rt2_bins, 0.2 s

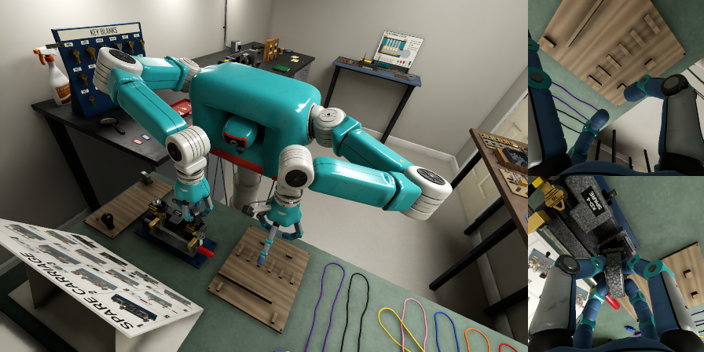R 418 47 152, 0 0 -100, -25 97 0, 26, tips 0 -20 122, 14 0 123, 0 19 122, -15 0 123. L 374 271 170, 0 0 -100, 0 -100 0, 27, tips 0 20 111, 95 0 110, 0 -20 111, -96 0 109. Base. Camera 750 343 661, -73 -26 -64, -43 89 14

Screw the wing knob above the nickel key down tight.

0 128 128 128 128 128 130 205 128 118 132 144 128 137 129 142 135 113 128 136 128 128 128 128 128 128 201 128 128 128 128 128 128 128 128 128 128 128 128 128 128 128
